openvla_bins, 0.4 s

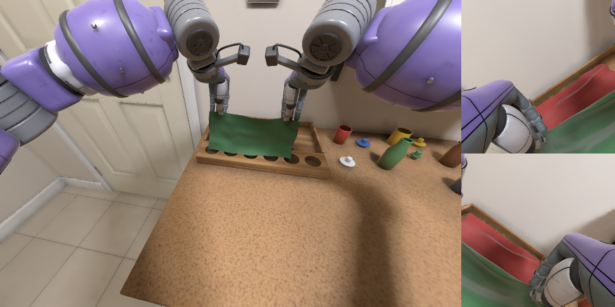R 148 -96 430, 0 75 67, 18 -66 73, 0, tips 15 44 123, 21 55 126, 4 54 124, -12 51 122. L -26 -117 453, 0 74 67, -17 66 -73, 0, tips 15 -44 122, 21 -57 124, 4 -56 124, -12 -53 122. Base. Head 8 42. Camera 361, 0 -74 -67

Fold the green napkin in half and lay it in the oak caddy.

132 115 147 132 128 128 0 128 128 128 128 128 128 128 128 128 128 128 128 132 114 147 132 129 129 1 128 128 128 128 128 128 128 128 128 128 128 128 128 128 128 128 128
